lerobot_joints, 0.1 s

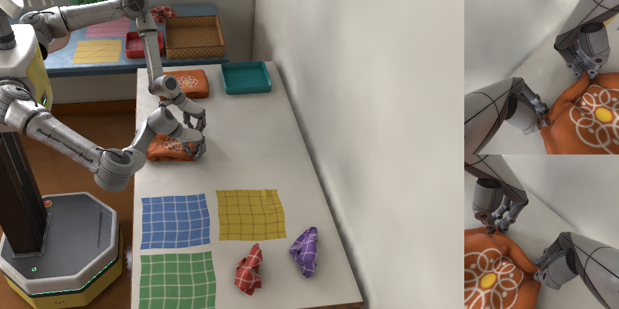R joints 60 47 -83 110 26 -67 87, 654 -111 22, 4 1 -100, 100 9 4, 2, tips 17 39 134, 26 57 137, 2 56 135, -11 52 132. L joints 94 35 -125 102 25 -38 115, 669 26 22, 3 -1 -100, -95 32 -4, 0, tips 17 -40 134, 26 -56 136, 7 -58 137, -11 -51 131. Torso joints 676. Base. Camera 589 -1497 1288, 11 73 -68, 99 -14 2
{"right_j1.pos": 60.5, "right_j2.pos": 47.1, "right_j3.pos": -82.8, "right_j4.pos": 110.4, "right_j5.pos": 25.9, "right_j6.pos": -66.9, "right_j7.pos": 87.1, "right_grip.pos": 1, "right_thumb_x.pos": 16.6, "right_thumb_y.pos": 38.9, "right_thumb_z.pos": 134.3, "right_index_x.pos": 26.0, "right_index_y.pos": 57.3, "right_index_z.pos": 136.7, "right_middle_x.pos": 1.8, "right_middle_y.pos": 56.0, "right_middle_z.pos": 135.5, "right_ring_x.pos": -11.3, "right_ring_y.pos": 51.5, "right_ring_z.pos": 131.9, "left_j1.pos": 94.4, "left_j2.pos": 35.3, "left_j3.pos": -125.4, "left_j4.pos": 101.7, "left_j5.pos": 25.0, "left_j6.pos": -38.0, "left_j7.pos": 115.3, "left_grip.pos": 0, "left_thumb_x.pos": 16.8, "left_thumb_y.pos": -40.2, "left_thumb_z.pos": 134.1, "left_index_x.pos": 26.0, "left_index_y.pos": -55.7, "left_index_z.pos": 136.2, "left_middle_x.pos": 7.5, "left_middle_y.pos": -57.5, "left_middle_z.pos": 137.2, "left_ring_x.pos": -11.1, "left_ring_y.pos": -51.5, "left_ring_z.pos": 131.0, "t1.pos": 676.4, "forward.pos": 0.0, "left.pos": 0.0, "turn_left.pos": 0.0}

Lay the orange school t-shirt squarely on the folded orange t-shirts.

{"right_j1.pos": 60.2, "right_j2.pos": 46.9, "right_j3.pos": -83.0, "right_j4.pos": 110.1, "right_j5.pos": 25.7, "right_j6.pos": -66.8, "right_j7.pos": 87.2, "right_grip.pos": 0, "right_thumb_x.pos": 23.2, "right_thumb_y.pos": 84.9, "right_thumb_z.pos": 107.8, "right_index_x.pos": 18.3, "right_index_y.pos": 27.3, "right_index_z.pos": 120.7, "right_middle_x.pos": 5.7, "right_middle_y.pos": 41.4, "right_middle_z.pos": 126.8, "right_ring_x.pos": -11.1, "right_ring_y.pos": 51.0, "right_ring_z.pos": 131.6, "left_j1.pos": 94.0, "left_j2.pos": 35.2, "left_j3.pos": -125.5, "left_j4.pos": 101.4, "left_j5.pos": 24.8, "left_j6.pos": -37.8, "left_j7.pos": 115.3, "left_grip.pos": 0, "left_thumb_x.pos": 23.8, "left_thumb_y.pos": -86.2, "left_thumb_z.pos": 108.0, "left_index_x.pos": 17.4, "left_index_y.pos": -27.3, "left_index_z.pos": 121.2, "left_middle_x.pos": 5.1, "left_middle_y.pos": -39.4, "left_middle_z.pos": 127.6, "left_ring_x.pos": -11.1, "left_ring_y.pos": -52.1, "left_ring_z.pos": 130.8, "t1.pos": 675.8, "forward.pos": -0.1, "left.pos": 0.0, "turn_left.pos": 0.0}
